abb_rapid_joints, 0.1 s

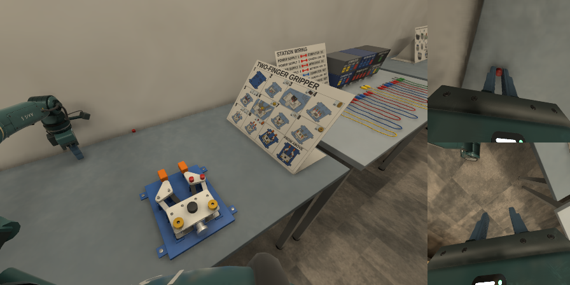R joints 103 77 -88 117 -81 102 -69, 369 -350 199, 0 0 -100, 94 34 0, 44. L joints 77 65 -92 40 -83 77 -59, 449 648 14, 0 0 -100, -55 -83 0, 14. Torso joints 347. Base. Head 15 40. Camera 111 21 485, 74 19 -65, 25 -97 0
T_ROB_R: MoveAbsJ [102.7,77.2,-87.6,117.1,-80.6,102.0,-69.1], vmax, fine, tool0;
T_ROB_R: g_MoveTo 44.2;
T_ROB_L: MoveAbsJ [77.0,65.1,-92.2,39.9,-82.7,76.9,-59.5], vmax, fine, tool0;
T_ROB_L: g_MoveTo 13.8;
Set_torso [347.2];
Set_base [0.0,0.0,0.0];
Set_head [14.6,40.2];

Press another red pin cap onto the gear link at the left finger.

T_ROB_R: MoveAbsJ [102.7,77.2,-87.6,117.2,-80.6,102.0,-69.1], vmax, fine, tool0;
T_ROB_L: MoveAbsJ [79.1,66.2,-92.1,41.7,-83.9,78.7,-58.6], vmax, fine, tool0;
T_ROB_L: g_MoveTo 6.9;
Set_base [0.1,-0.2,0.0];
Set_head [14.5,40.2];
